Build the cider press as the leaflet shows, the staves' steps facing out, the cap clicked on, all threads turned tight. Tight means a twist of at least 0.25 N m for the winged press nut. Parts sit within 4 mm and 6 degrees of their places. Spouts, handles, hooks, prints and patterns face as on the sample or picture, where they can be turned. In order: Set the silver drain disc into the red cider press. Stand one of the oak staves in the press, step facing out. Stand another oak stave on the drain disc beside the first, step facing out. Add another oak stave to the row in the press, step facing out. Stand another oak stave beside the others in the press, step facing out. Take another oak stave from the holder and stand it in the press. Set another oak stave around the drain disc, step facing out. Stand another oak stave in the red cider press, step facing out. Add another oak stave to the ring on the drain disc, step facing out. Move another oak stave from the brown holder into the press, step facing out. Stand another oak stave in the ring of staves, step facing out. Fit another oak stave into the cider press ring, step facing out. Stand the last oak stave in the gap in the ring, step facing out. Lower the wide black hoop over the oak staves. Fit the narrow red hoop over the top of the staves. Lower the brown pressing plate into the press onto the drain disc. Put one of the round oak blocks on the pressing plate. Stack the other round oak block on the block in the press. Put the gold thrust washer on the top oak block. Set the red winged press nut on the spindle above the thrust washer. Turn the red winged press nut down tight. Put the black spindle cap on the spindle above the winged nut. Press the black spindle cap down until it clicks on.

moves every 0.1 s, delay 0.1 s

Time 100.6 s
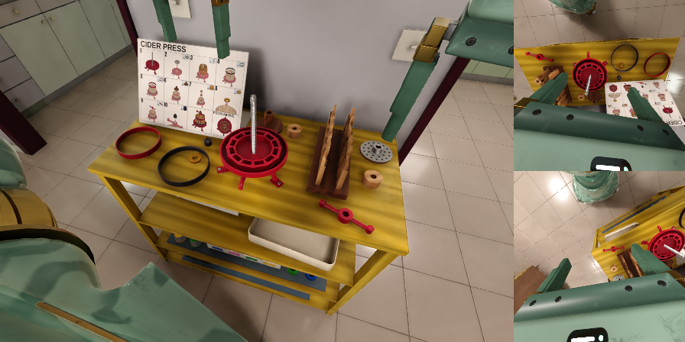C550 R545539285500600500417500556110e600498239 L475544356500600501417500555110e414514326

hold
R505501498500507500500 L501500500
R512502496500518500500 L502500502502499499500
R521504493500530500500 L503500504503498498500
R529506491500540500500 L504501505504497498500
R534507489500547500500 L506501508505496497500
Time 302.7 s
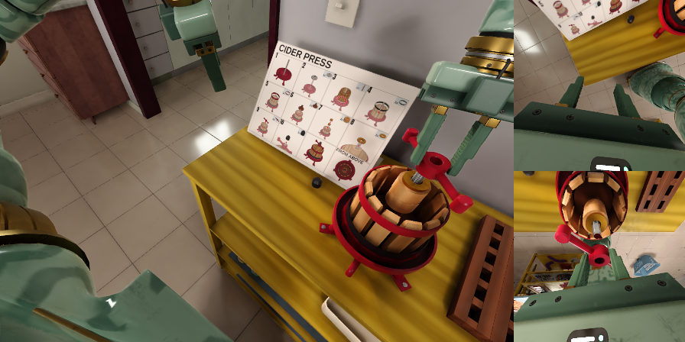C550 R565566307483593467589500454036e594522256 L484554351515597521523518404056e409528327

R510503512
R506507508
R503509503
R501509500
R500509499
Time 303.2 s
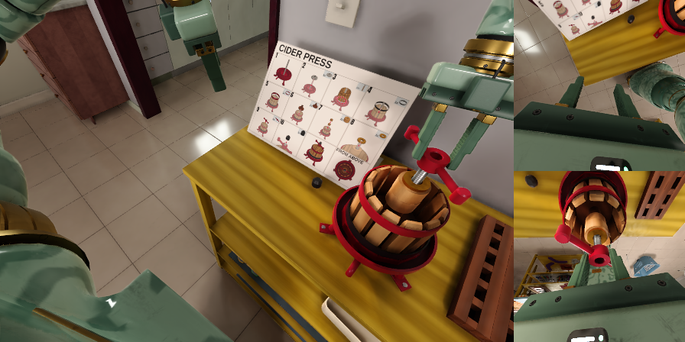C550 R569569311483593467589500454036e591523258 L484554351515597521523518404056e409528327

R500509500
R500507499
R500504499
hold
hold
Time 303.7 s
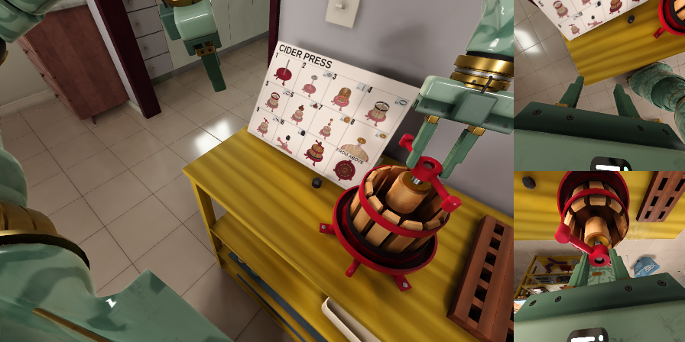C550 R569574311483593467589500454036e592526258 L484554351515597521523518404056e409528327

hold
R500500499500500500516
hold
hold
hold
R500496499
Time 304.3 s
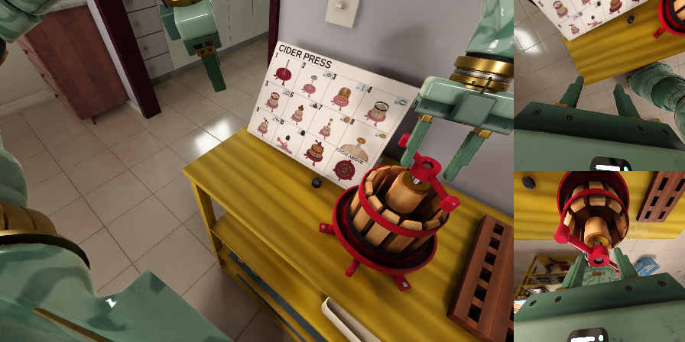C550 R569574312483593467589500454052e592526259 L484554351515597521523518404056e409528327

R500489499
R500485500
R500485500
R500489499
hold
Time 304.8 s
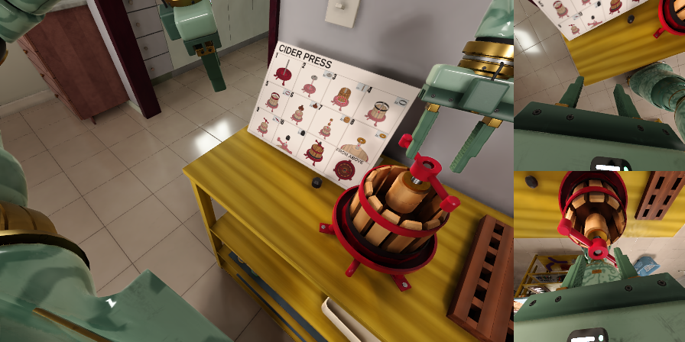C550 R569569312483593467589500454052e590522259 L484554351515597521523518404056e409528327

R499498499
hold
hold
R505500499504500497460
R511501499509500495460
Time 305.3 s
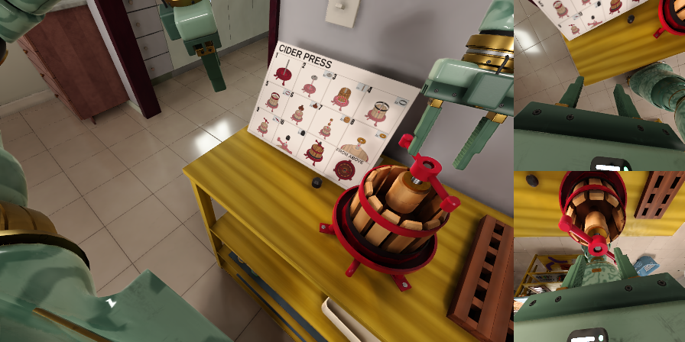C550 R569567311483593467589500454052e590521258 L484554351515597521523518404056e409528327

R516501498514501493460e528506482
R519500498517501492487e531508478
R519499499518500492500
R518501499516500492500
R511509497510500495500
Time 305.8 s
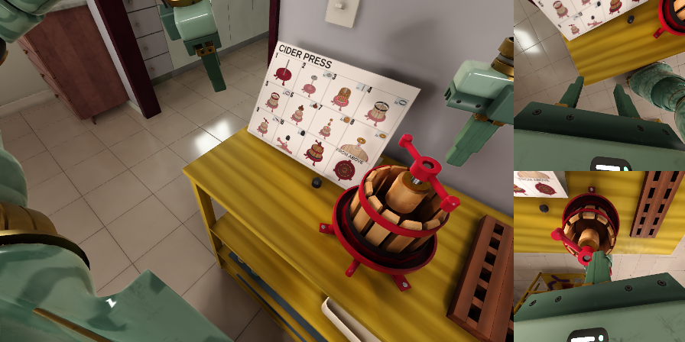C550 R577568311495600491589500454000e604524249 L484554351515597521523518404056e409528327

R503517495
R497524490
R492526485
R482516481
R471505480
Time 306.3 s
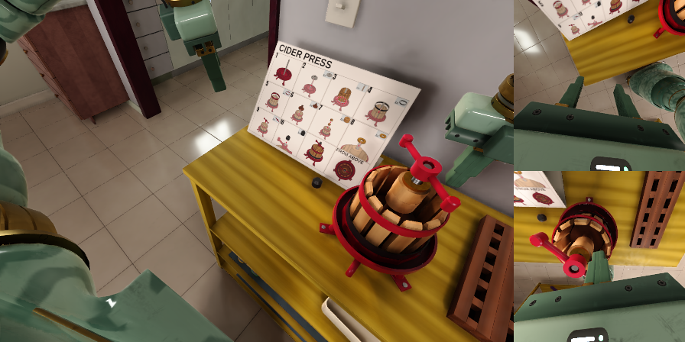C550 R578577307500600500589500454000e610531243 L484554351515597521523518404056e409528327

R463500490
R461500504
R468499520
R478499531
R494499537
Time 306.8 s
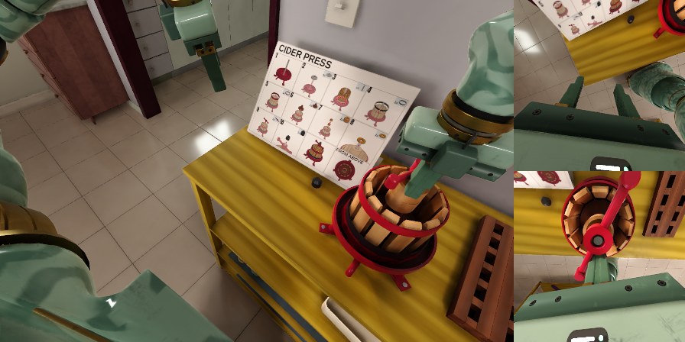C550 R561579307500600500589500454000e605533249 L484554351515597521523518404056e409528327

R510500537
R525499529
R535499517
R539499500e515502489
R536500485
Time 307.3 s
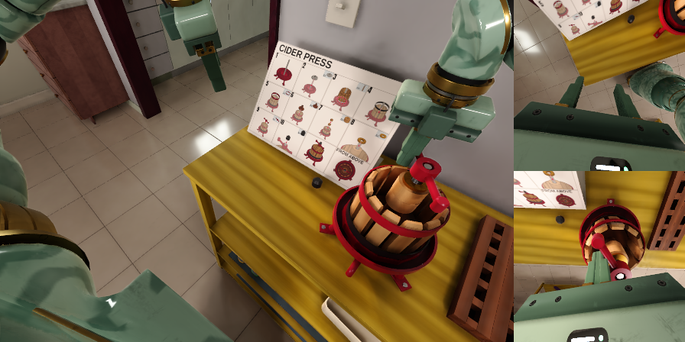C550 R568579322500600499589500454000e597531256 L484554351515597521523518404056e409528327

R526500472
R513499463
R496499461
R481500465
R468500477
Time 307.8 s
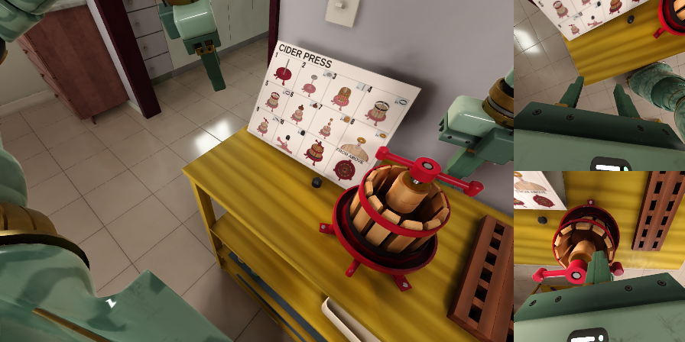C550 R578578308500600501589500454000e610532243 L483554351515597521523518404056e409528327

R462499491
R462499508
R469499521
R481499532
R496500538
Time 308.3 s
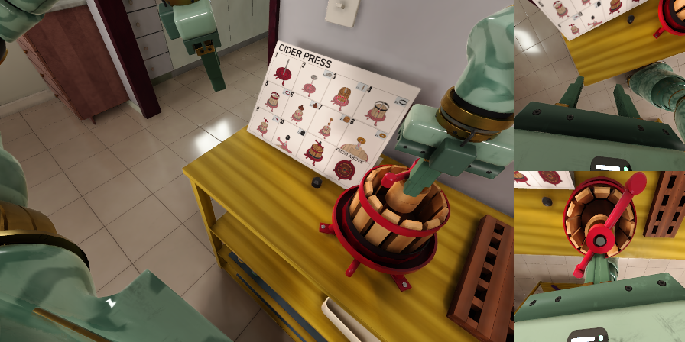C550 R561578307500600500589500454000e604532250 L483554351515597521523518404056e409528327

R513500536
R526500528
R535500514
R539499499
R535499482e525502480
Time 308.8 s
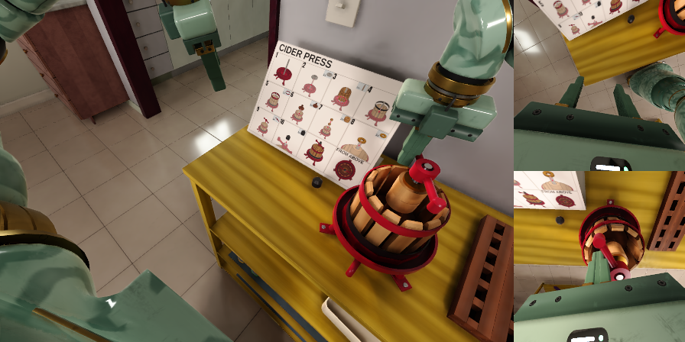C550 R569579322500600499589500454000e597530256 L483554351515597521523518404056e409528327

R525499470e530505473
R510499463 L500499499
R494500461
R479500468
R468499478
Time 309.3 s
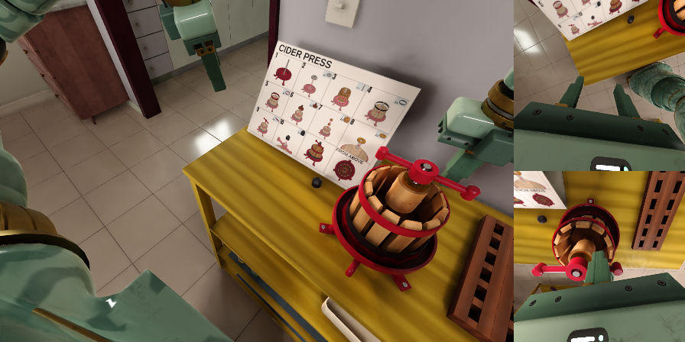C550 R578579307500600500589500454000e610532243 L483554351515597521523518404056e409528327

R462499494
R462500509
R470500524
R482499534
R499499537
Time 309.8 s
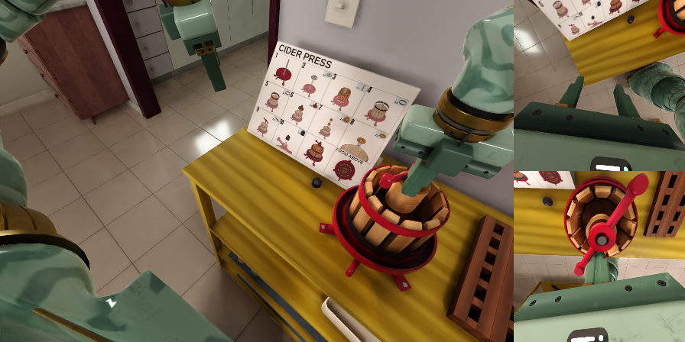C550 R561579307500600500589500454000e604533250 L484554351515597521523518404056e409528327

R515500535
R528500526
R536500513
R538499496
R534499481
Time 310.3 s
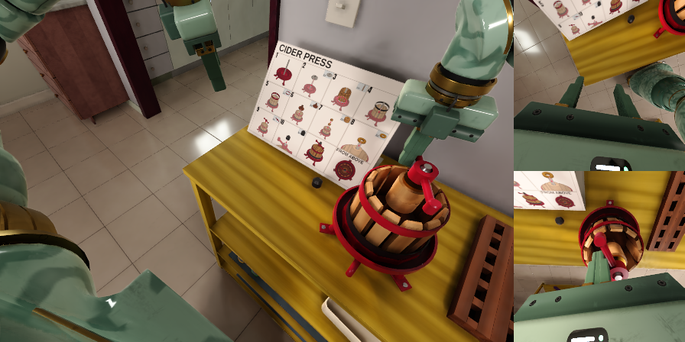C550 R569579322500600499589500454000e597531256 L484554351515597521523518404056e409528327

R523499469
R509499462e528505472
R491499462
R477500468
R466500481
